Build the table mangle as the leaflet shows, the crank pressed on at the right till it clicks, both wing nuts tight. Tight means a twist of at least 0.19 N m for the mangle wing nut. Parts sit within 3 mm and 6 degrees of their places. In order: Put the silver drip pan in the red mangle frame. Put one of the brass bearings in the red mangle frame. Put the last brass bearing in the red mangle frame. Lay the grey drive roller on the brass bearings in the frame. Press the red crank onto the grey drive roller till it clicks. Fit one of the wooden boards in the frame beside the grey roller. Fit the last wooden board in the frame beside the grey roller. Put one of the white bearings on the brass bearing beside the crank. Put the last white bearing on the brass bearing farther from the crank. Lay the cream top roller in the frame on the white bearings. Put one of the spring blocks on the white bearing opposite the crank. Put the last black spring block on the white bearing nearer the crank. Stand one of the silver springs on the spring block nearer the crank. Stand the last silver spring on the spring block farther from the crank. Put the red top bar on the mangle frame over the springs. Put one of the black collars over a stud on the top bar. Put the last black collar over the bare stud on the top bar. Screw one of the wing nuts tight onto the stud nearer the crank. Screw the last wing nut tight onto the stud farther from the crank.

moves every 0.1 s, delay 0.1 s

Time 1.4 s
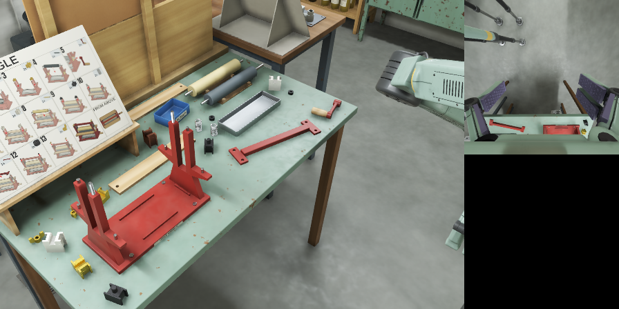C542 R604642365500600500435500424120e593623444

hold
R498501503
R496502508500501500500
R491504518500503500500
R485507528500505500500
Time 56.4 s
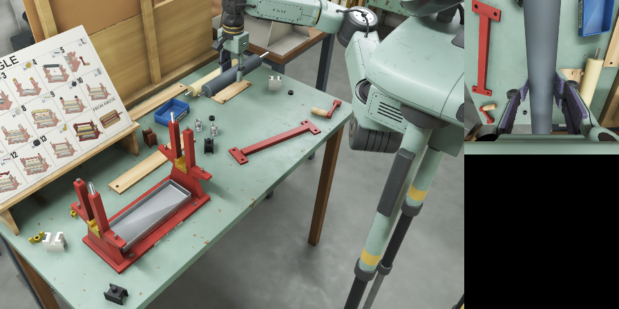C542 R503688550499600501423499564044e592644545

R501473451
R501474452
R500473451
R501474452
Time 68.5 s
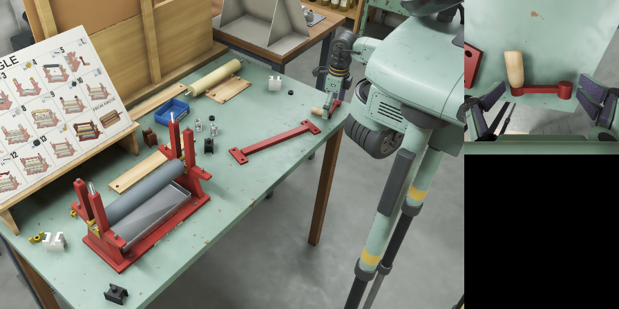C542 R588729561500600500546500589120e663668511

hold
R500500500500500500460
R500500500500500500460
R500500500500500500460
R501500500500500500460
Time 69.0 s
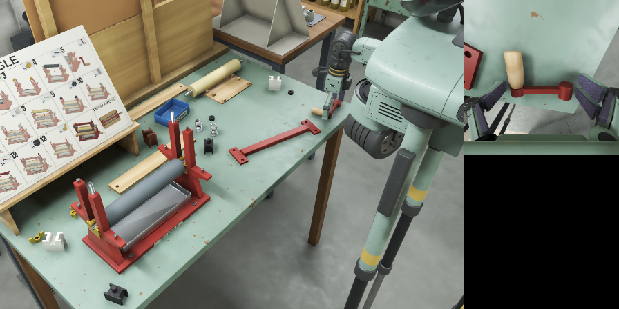C542 R588729561500600500546500589112e663668511

R501500500500500500460
R500500500500500500490
R500500500500500500490
R500500500500500500490
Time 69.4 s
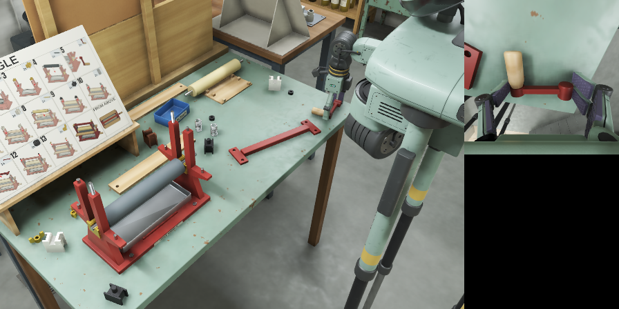C542 R588729561500600500546500589103e663668511

hold
hold
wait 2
R500491500
R499483499500501500500
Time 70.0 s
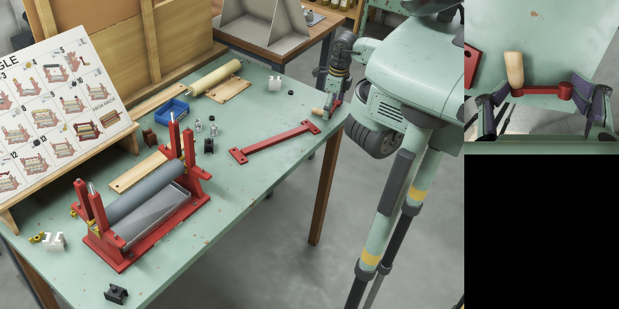C542 R588728561500600500546500589103e663668511

R494480496500503499500
R488483492500505499500
R478488486500509498500
R471493481500513498500e487496517
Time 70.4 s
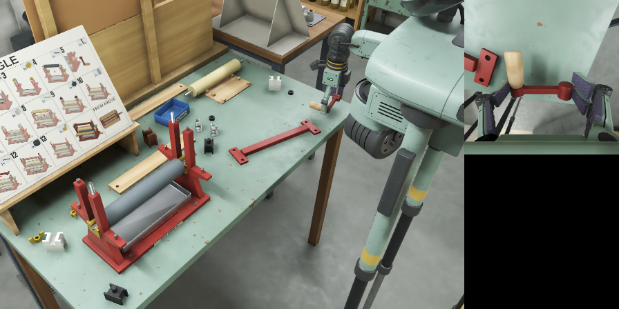C542 R583721558502600501553499585103e661663514

R464495477500516498500e480495523
R461495475500517498500
R460495474500517497500
R460494474500518497500
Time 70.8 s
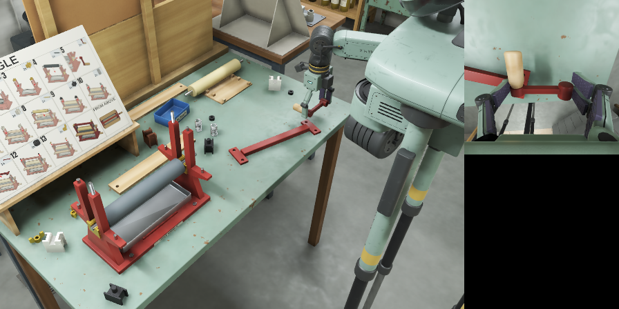C542 R567719547506600501572495569103e651659524

R460494474501518498500
R460494474501518498500
R460495474500518498500
R460495475500518497500
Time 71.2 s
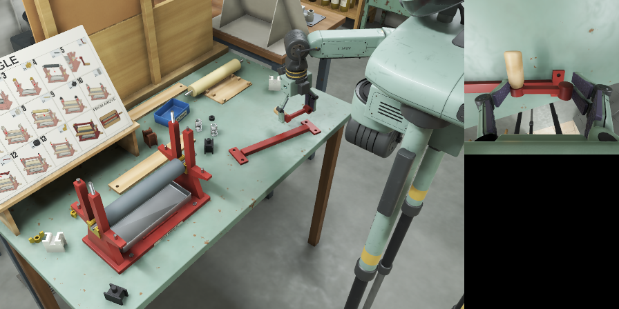C542 R551716536510599500587491548103e635654535

R459494474500519497500
R460494474501518498500e452493519
R460495474501518498500e453494516
R460495474500518498500
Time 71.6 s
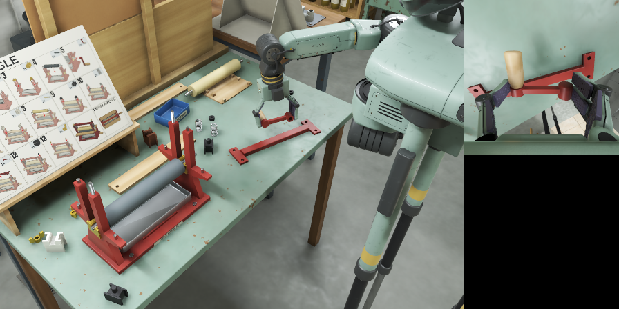C542 R533714525515599498596486522103e613649543

R460494474500518498500
R460494474500518498500
R460495474501518497500
R459495474501518497500
